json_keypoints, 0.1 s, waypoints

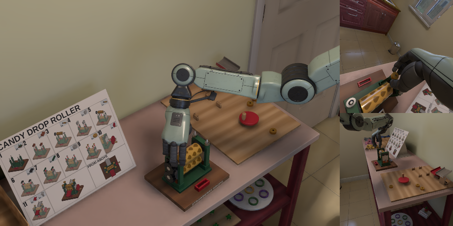R 552 442 172, 0 0 -100, -49 87 0, 26, tips 20 34 148, 31 79 150, 8 79 149, -14 48 80. Base. Camera -197 1321 1358, 51 -56 -66, -74 -67 0
{"arm": {"points": [551.5, 442.4, 292.0, 563.0, 422.0, 172.1, 540.4, 462.4, 172.0], "thumb": [19.9, 33.7, 148.1], "index": [30.7, 78.8, 150.0], "middle": [8.2, 79.4, 149.4], "ring": [-13.9, 48.3, 79.6]}, "base": [0.0, 0.0, 0.000]}

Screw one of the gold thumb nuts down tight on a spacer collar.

{"arm": {"points": [550.8, 442.3, 292.3, 564.4, 423.2, 172.3, 537.9, 460.7, 172.2], "thumb": [20.1, 34.7, 148.5], "index": [30.7, 79.5, 150.0], "middle": [8.0, 78.9, 150.2], "ring": [-13.9, 48.3, 79.7]}, "base": [0.6, 0.0, 0.000]}
